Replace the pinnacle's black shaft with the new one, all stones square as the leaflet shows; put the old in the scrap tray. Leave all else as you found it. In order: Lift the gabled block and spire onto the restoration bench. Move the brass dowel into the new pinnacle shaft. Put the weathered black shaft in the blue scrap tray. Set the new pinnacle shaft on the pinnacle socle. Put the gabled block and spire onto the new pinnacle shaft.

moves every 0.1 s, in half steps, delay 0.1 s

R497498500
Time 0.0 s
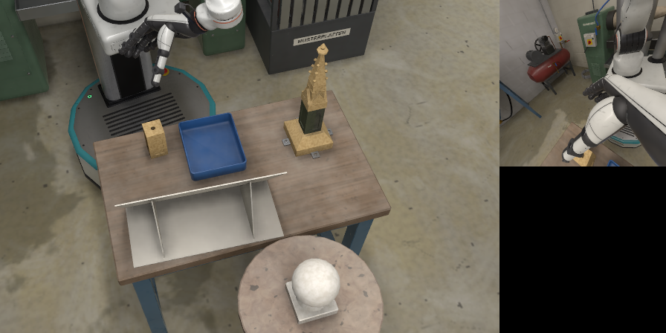C556 R436779523447568449439512579136t521485675i530648677m506649678r482650673l460647646e429690598

B500503500
B501511500
R500500503 B502521500
B503532500
B504541500
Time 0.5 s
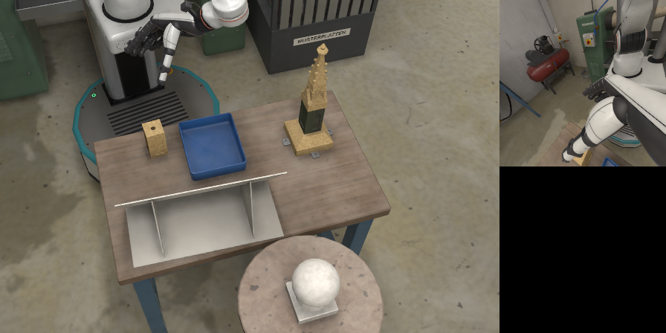C556 R444779526447568449439512579136t521485675i530648677m506649678r482650673l460647646e437690601

B505548499
B506555499
B506561500
B506564500
B507566499
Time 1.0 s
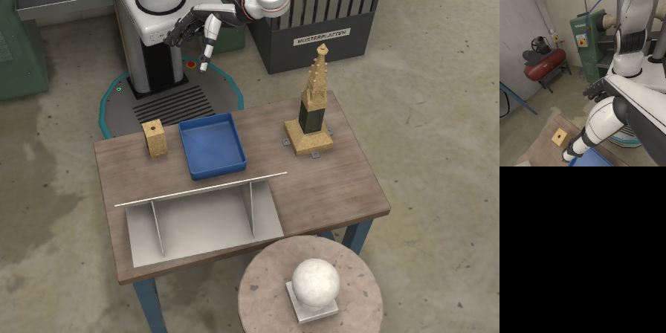C556 R473779537447568449440512579136t521485675i530648677m506649678r482650673l460647646e466690612

B507566499
B506564500
B506561500
B505556499
B505549499
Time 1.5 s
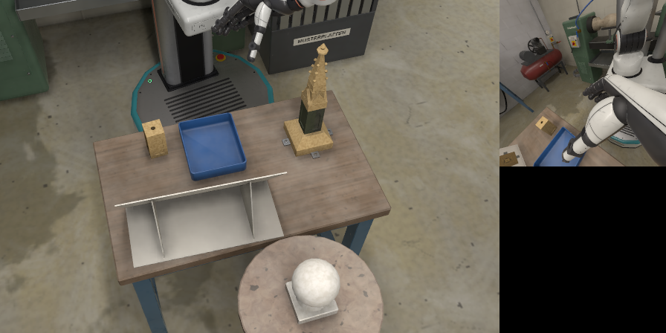C556 R505779549447568449440512579136t521484675i530648677m506649678r482650673l460647646e498690623

B504541500
B503530500
B502521500
B501510500
hold
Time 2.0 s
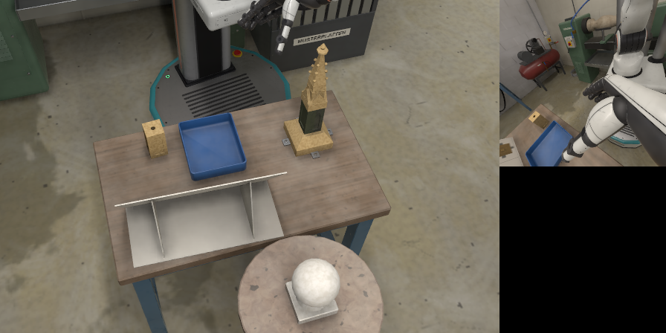C556 R519779554447568449440512579136t521484675i530648677m506649678r482650673l460647646e513690629

hold
hold
Ri501500500r500497501
Ri502500500m501500500r500465500l501486506
Ri503500500m502500500r501423476l505444506
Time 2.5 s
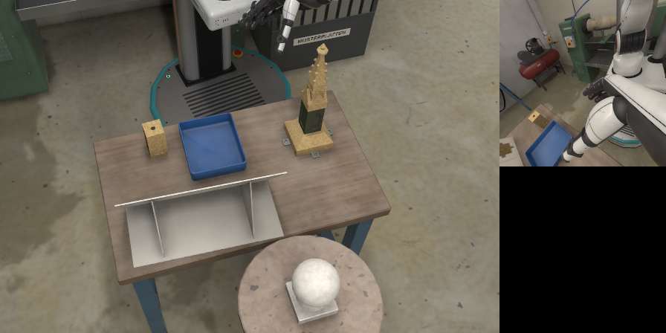C556 R519779554447568449440512579136t521485675i531648677m506649678r482640674l460644648e513690629

Rm503500500r503418439l510413476
Rr504449424l508429440
Rl504466438
Ri501500500r501499480l501497463
Rl501501491
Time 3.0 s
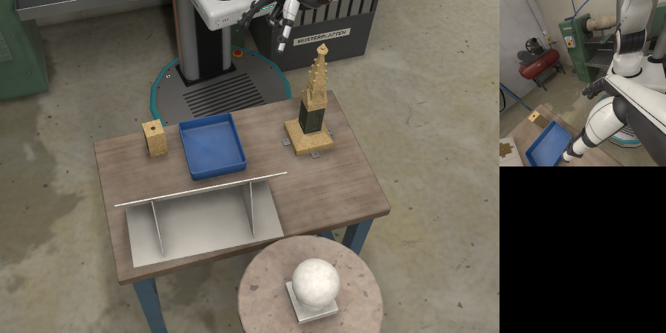C556 R519779554447568449440512579136t521484675i533648677m509649678r486557595l469554589e513690629

R500498500500498500500t500503501i500494501m500497500r500500499l501501495
R507498497502490501500t500509501i500488501m500491500
R516498494503480502500t500511501i500486500m500488500
R521500491503472502500t500511500i500489500m500488500
R525500489504468501500t500510500i500496500m500489500
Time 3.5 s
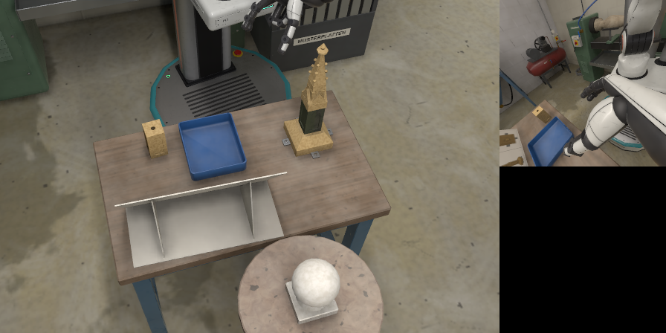C556 R523779552453568444429509570118t522496677i534633678m509637678r486557594l470555584e513690631

R527498487504466501500t500506500i500497500m500495500
R527496487504466501500t500502500i500499500m501500500
R525496489504466501500t500506500i500496500m500499500r500500498l500501499
R525498489506464502500t500501500i500499500m500499500r500500499l500501500
R527498487504464501500t500505500i500498500m500497500r500500499
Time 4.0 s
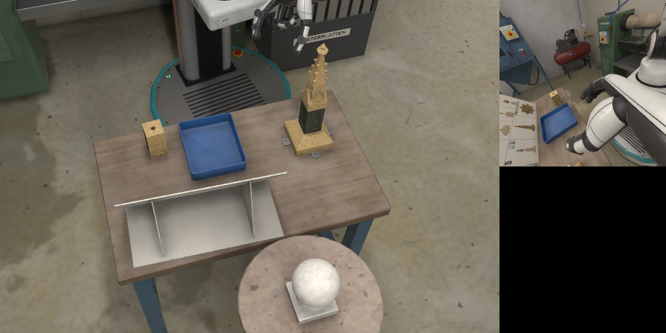C556 R532779548472570435410505544104t522505677i533628678m509631678r486557593l470556584e511688636

R527498487504466501500t500498500i500501500r500500501
R527498487504466501500t500499500
R525498486506466502500
R525498486506466502500
R526498484504466501500
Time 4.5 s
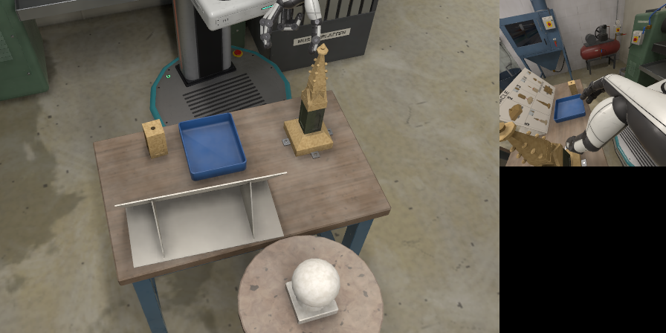C556 R541779543493573433401502512104t522504677i533629678m509630678r486557594l469556584e507686641

R525498486504466501500
R525496486504466501500
R526496484504466501500
R524496483504468501500
R519498487504472501500
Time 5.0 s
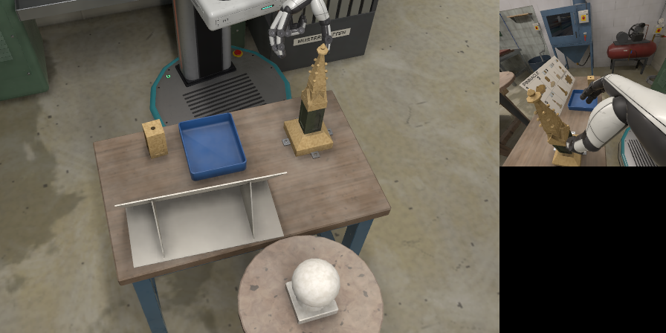C556 R550779539513576437402500480104t522504677i533629678m509630678r486557594l469556584e501684645

R513498492503480500500
R505498496500490500500
hold
hold
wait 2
R497498500
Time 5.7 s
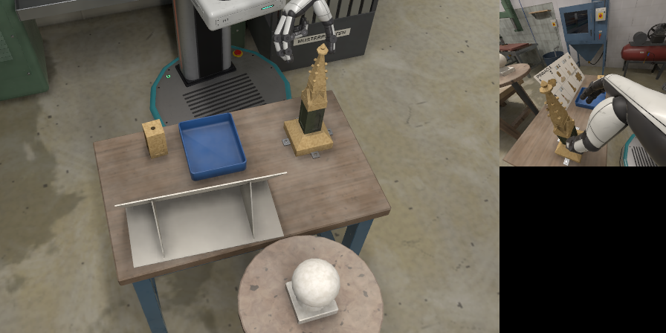C556 R552779538518577439404500471104t522504677i533629678m509630678r486557594l469556584e499684646

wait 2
R498502499t500501500
R500516490t500506500i500494500m500494500
R504534478t500512500i500488500m500488500
R508554461t500512500i500488500m500488500
R511568451498498499500t500502500i500499500m500499500
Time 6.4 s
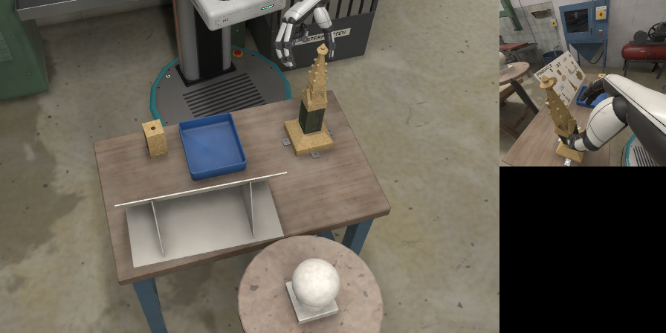C556 R553786533518577439404500471083t522514677i533619678m509619678r486557594l469556584e505686641

R514574446t500512499i500495500m500495499r500500497l501500498
R513568451t500503500i500496500m500496500r499500500l501500500
R510550463i500495500r500500501
R504532474t500507500i500496500m500496500r500500501l500499500
R502512487t500499500i500499500m500499500l500500501
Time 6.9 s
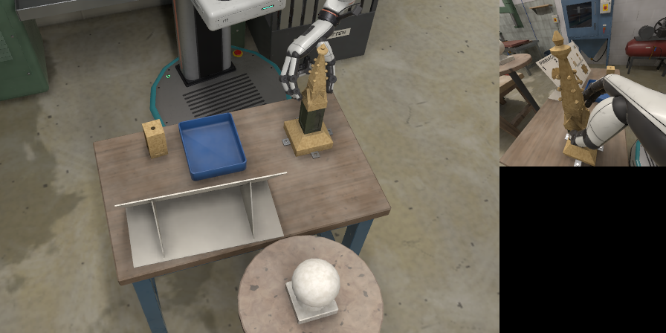C556 R557803521519577439404500471072t522520677i533614678m509614678r486557594l470556584e517692628

hold
Ri500501500m500501500
R498498503i500501500
hold
hold
Rt500506500i500494500m500495500
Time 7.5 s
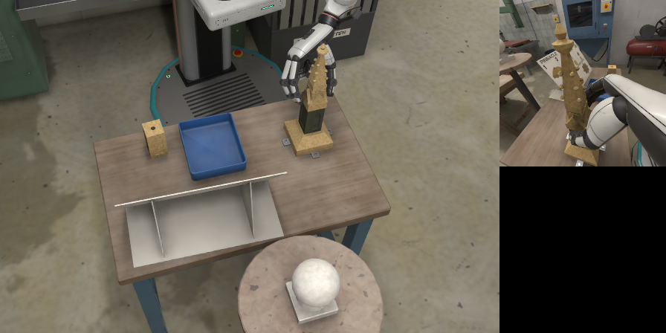C556 R557803520519576438404500471074t521519676i533614678m509614678r486557594l470556585e517692628

Rt500512500i500489500m500489500
Rt500512500i500488500m500488500
Rt500511500i500488500m500488500
Rt500499500i500499500m499500500
Rt501510498i499495498m500496498r500500498l501500498
Rt502523495i499490497m500491496r500500496l501500496
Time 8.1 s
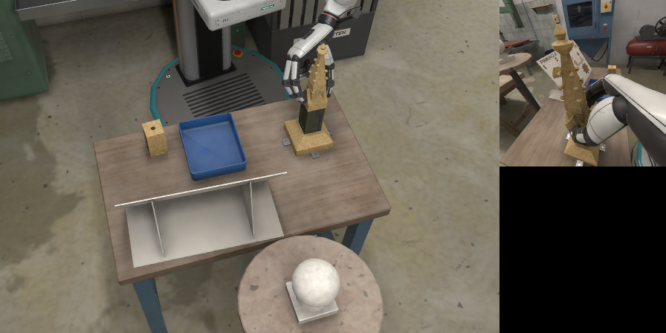C556 R557803520519576438404500471055t521527677i534603679m509604678r486557593l470556585e517692628

Rt502531492i499485496m500486495r500500496
R499492502r500500496l501501496
R497480500t502531493i498483497m499485496r500500496l501501496
R497468500r500501496
R499456502r500501496l500501497
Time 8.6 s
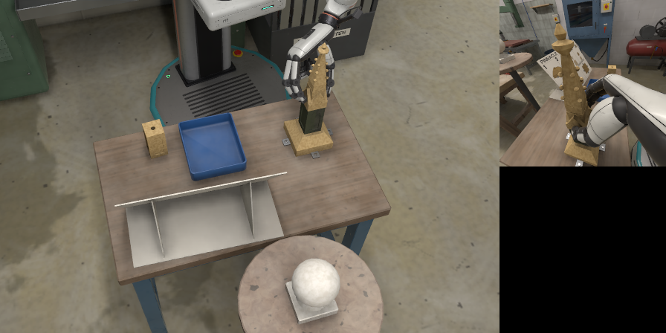C556 R557801520519577439404500470052t520529676i534602678m509603677r486557587l470557579e516691629

R498454503r500501496l500501497
R499462502
R497478500t505531492r499501497l500501497
R497490500
Rr499502498l500501498
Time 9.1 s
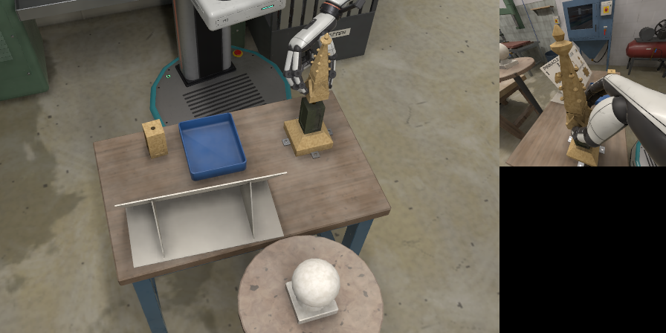C556 R557794520519577439404500470052t520529676i533602678m509603678r486558582l469558574e513690631

hold
hold
R505492489500502500500t505531492r500502498l500500499
R514490471
R523490450500504500500
R528490437498506499500
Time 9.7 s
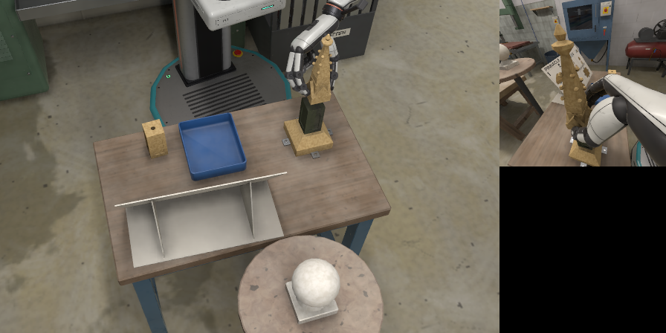C556 R559793516518577439404500472052t520529676i533602678m509603678r486561579l469559572e517692627

R538496424500508497500
R545504417500508497500
R548522419498508499500
R549538425497510498500
R547552435497510498500
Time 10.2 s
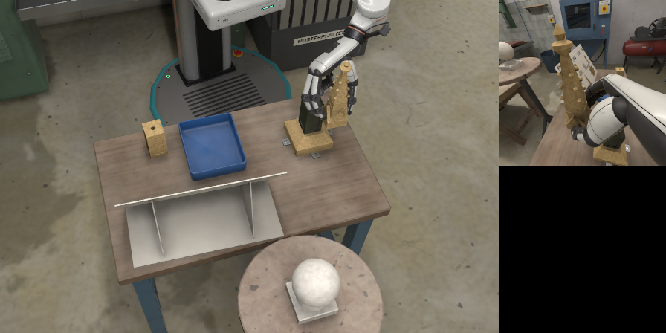C556 R571797494513578438402501480052t521529676i533602678m509603678r486561579l469559572e531709609

R545562441497510498500
R542570449495510496500
R540572455495510496500
R537574462497508498500t506531492
R533576472497508498500
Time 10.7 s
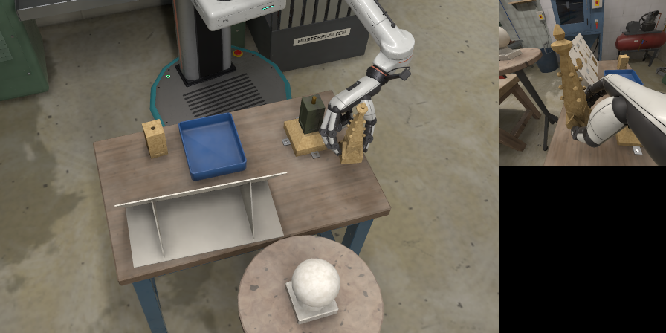C556 R583816478507577437400502492052t521529676i533602678m509603678r486561579l469559572e545739595

R524580480497506498500
R517584487496502499500
R507580493
R504566498498500499500
R500544500
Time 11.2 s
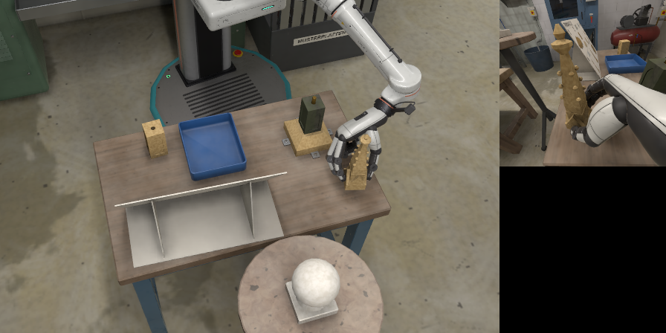C556 R588840474503576436400502497052t522529676i533602678m509602678r486561579l469559572e550766591

R499528502
R499510502
hold
Rt503531492
hold
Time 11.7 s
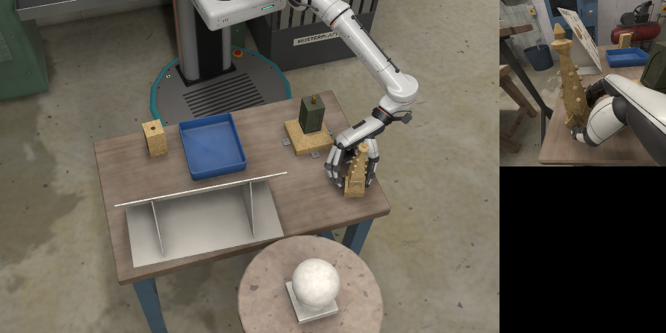C556 R588845474503576435400502497052t522529676i534602678m509602678r486561579l469559572e550769591

Rt503530493i498484497
R499506502t501514498i499493499m500493499
R499504502t501500500i500501500m500500501
Rt500499500m500501500
R497502500t500499500i500502500m500501500
R497492508t500498500i500502500m500502499
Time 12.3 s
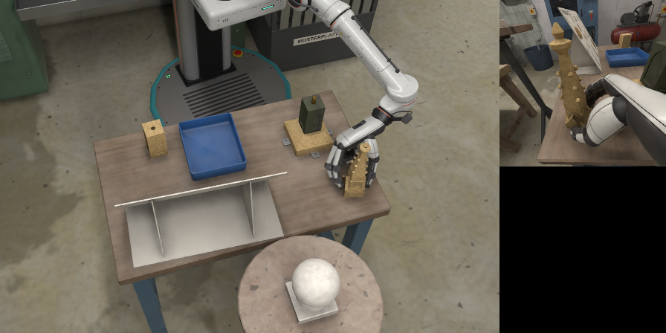C556 R588846474503576435400502497056t523527677i534604678m509604678r486561579l469559572e550770591

R496476519t500497500i500503500m500503500
R497454535t499492500i500508500m500509500r500499502l500499502
R496436546t499488500i500512500m500513500r500497509l501497508
R497422555t499488500i500513500m500513500r500498507l501498505
R500416554503500500500r500499504l501498508
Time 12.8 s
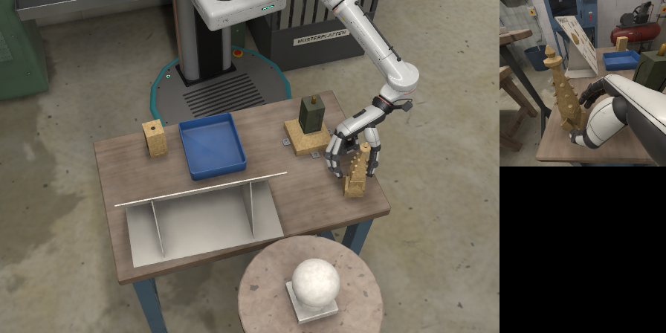C556 R588835482504576435400502496077t522517677i534615678m509616678r486559585l469557577e550746596

R503414551504500501500r500497505l501499506
R503410551
R497412552503502502500r500498504
R484412553503502502500r500501502
R470418552503500502500r500501502
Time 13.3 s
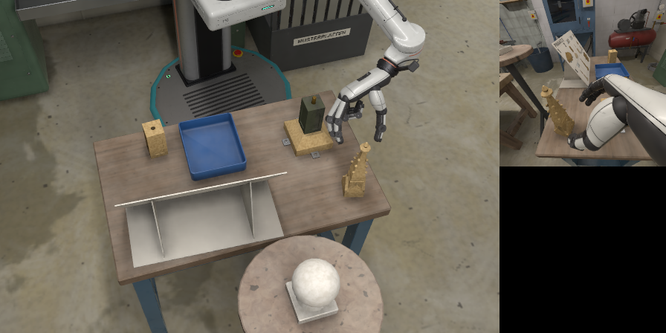C556 R588812497505577436400502495088t521512677i534621678m509621678r486555591l470555584e545724606

R460424552503500502500r500501502
R448434551503502502500
R439442554503502502500l500500501
R431454559504500501500
R427466563506502502500
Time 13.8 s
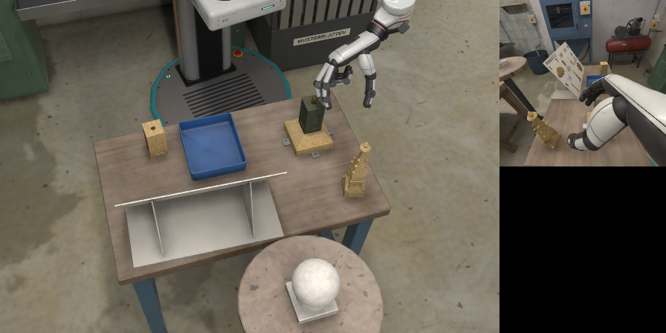C556 R575794512505578438400502494088t521511677i534621678m509621678r486557593l469556585e531703619

R429484565505502504500
R434498561
R445504549503502502500
R460504535
R478504521
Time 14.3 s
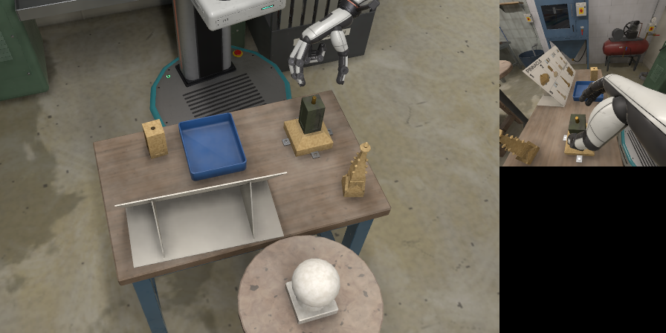C556 R559792527505580440400501494088t521511677i534621678m509621678r486557593l469556585e519693629

R491502509
hold
hold
hold
Rt500497501i498505501m499491497
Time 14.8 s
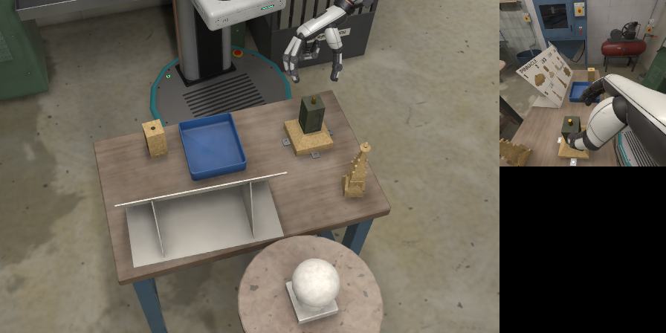C556 R557793529504580441400500494088t521511677i534621678m509621678r486557593l469556585e519692629

R497498500t500488501i495514501m498468484
Rt500480500i492520500m498446453
Rt500480498i492517498m500454442
Rt500485498i493512497m501476453
Rt500492498i497506498
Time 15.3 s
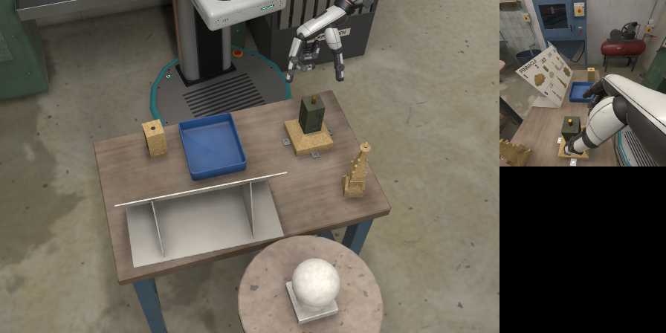C556 R557793529503581441400500495092t521490677i525643678m507564623r486557593l469556585e519692629

Ri498506498m501498491
Rm501500493
Rt500503501i499500500
R497502498t500511502i499494502m500501497
R497510493t500516501i499489502
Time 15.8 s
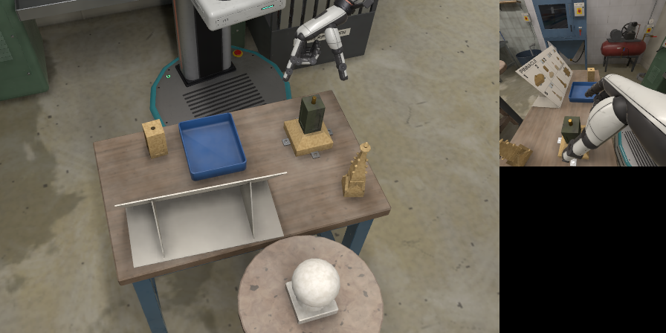C556 R557793529503580441400500495098t521486676i522648676m509561606r486557593l469556585e519693629

R498514489t500513500i500489501
R498514489t500510500i500489500
R498514489t500510500i500490500
R497516490t500514500i500488500
R497516490t500512500i500489500
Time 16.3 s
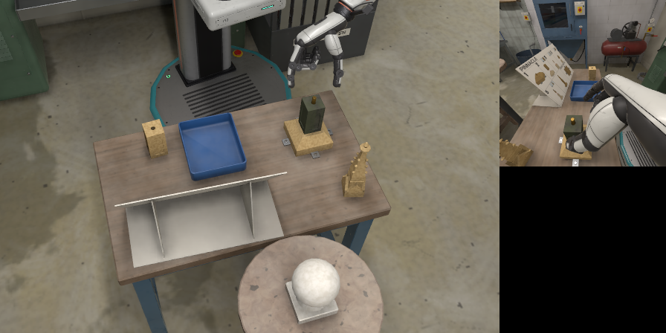C556 R557798526503581441400500495067t521507677i521629678m509562605r486557593l469556585e522695626

R498514489t500510500i500489500
R498514489t500509500i500488500
R498514489t500509500i500488500
R498514489t500509500i500488500
R497514490t500509500i500488500
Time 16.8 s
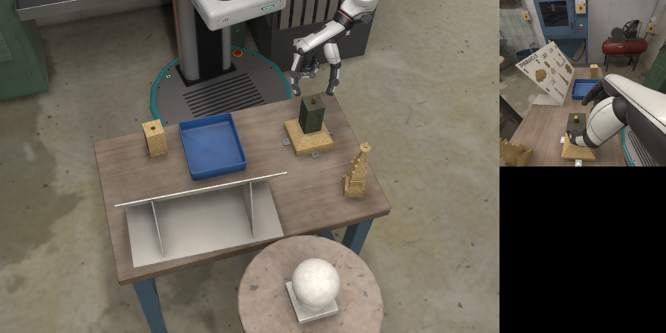C556 R557802522503581441400500495041t521524677i521610678m509562605r486557593l469556585e524697623

R497512493t500509500i500487500
R497510493t500510500i500487500
R499506494t500510500i500487500
Rt500511500i500494500
R497498500t500501499i500497499l501500500
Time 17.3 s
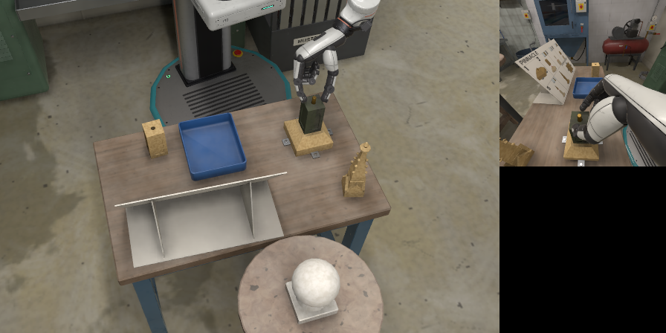C556 R557805520503580441400500495017t521538677i522591679m509562605r486557593l469556585e525698621

Rt500508498i501489497m500500498r500501498l501500498
Rt500502500i500498500m500500501r500501500l501500500
Ri500498501m500500501r500500501
Rt500501501i500500501l500500501
Rt500504500i500496500
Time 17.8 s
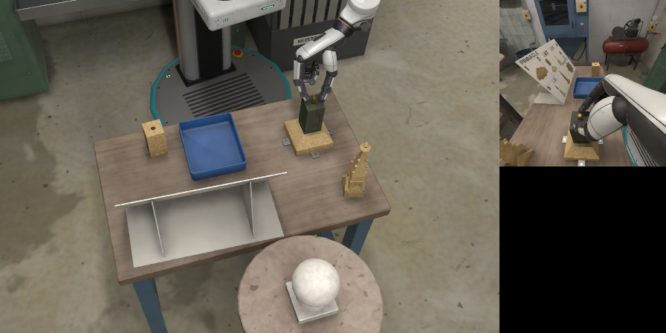C556 R557805520503580441400500495009t521544677i522586678m509562606r486557594l470556585e525698621

Rt500505500i501495500
Rt500505500i501496500
Rt500504500i501495500
Rt500504500i500495500
Rt500503499i500497499
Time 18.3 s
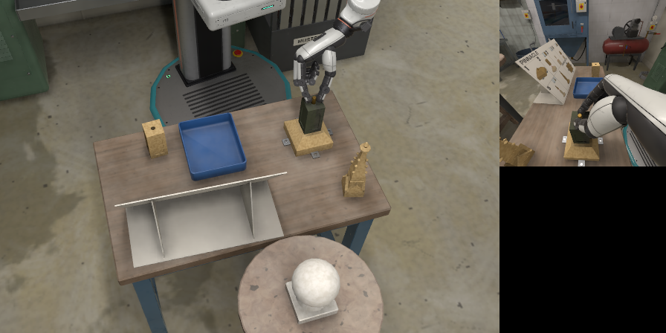C556 R557805520503580441400500495000t522549677i523580679m509562606r486557594l470556585e525698621

Rt500510497i501491496m500500497r500501497l500500497
Rt501517494i502485493m500499495r500500496l501500496
Rt502518494i503483493r500500496l501501496
Ri503483494m500500495r500500496l501501496
Rm500500495r500500496l501501496
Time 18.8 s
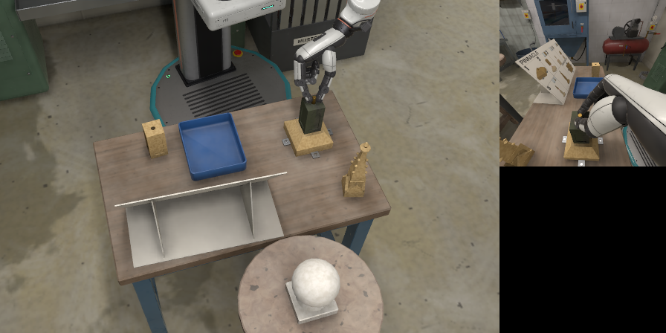C556 R557805520503581441400500495000t521552676i523579677m509561601r486557590l470556581e525698621

Rr500500496
R499490502m500500496r499501496l500501497
R499480502m500500496r499501496l500501497
R496468502
R497460500m500500496r500501497l500501497
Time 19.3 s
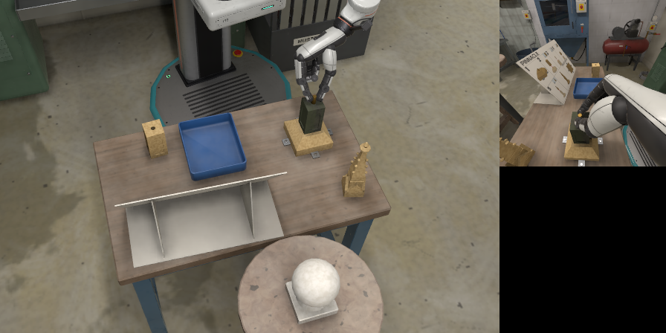C556 R557803520503581441400500495000t521552676i523579678m509562594r486558583l470558575e524697622

R497460500
R499470502m500501497r500502498l500501498
R499482502
Rm500502498r499502498
R497498500
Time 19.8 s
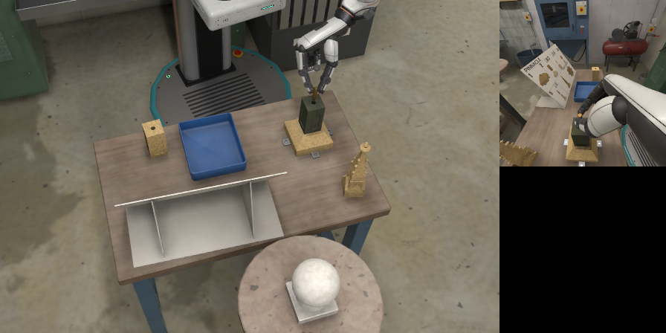C556 R557795520504581441400500494000t521552676i523579678m509563590r486560580l469559573e522695624

hold
hold
R487498501500502500500
R470500498500506500500
R447502494500510500500
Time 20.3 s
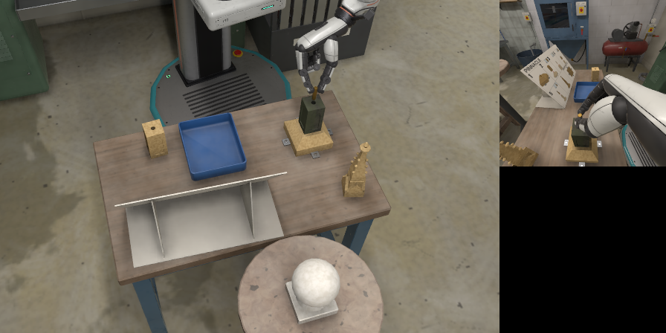C556 R555795520503581441400500496000t521552676i523579678m509564589r485560580l469559572e521695624

R426506493501514498500
R410506492501516498500
R399506489501520498500
R395508488500522500500
R397508490500520500500
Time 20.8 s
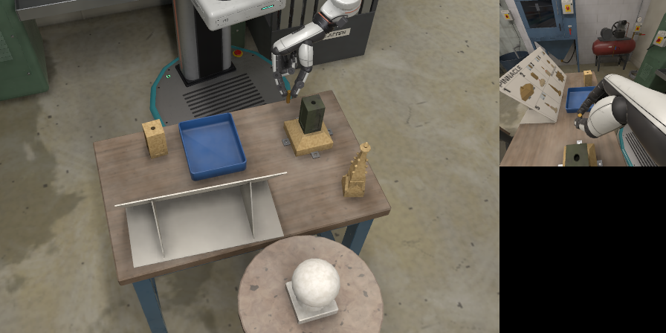C556 R532798517495581442401502511000t521552676i523579678m509564589r485560580l469559572e514693622

R397506490500520500500
R397506490500522500500
R397508490500522500500
R398508488500522500500
R395508488500522500500
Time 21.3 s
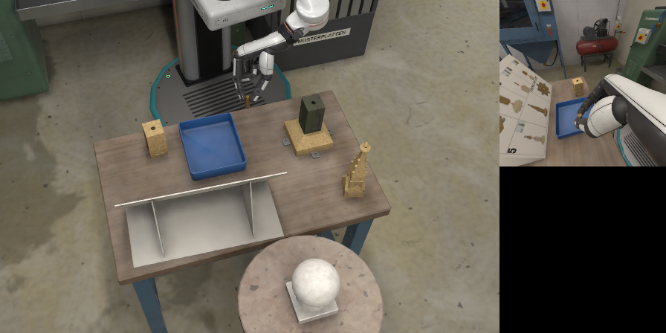C556 R504800514485581444404503529000t521552676i523579678m509564589r485560580l469559572e506693619

R395508488500522500500
R395508488500522500500
R398508488500522500500
R395508488500522500500
R395510488500520500500
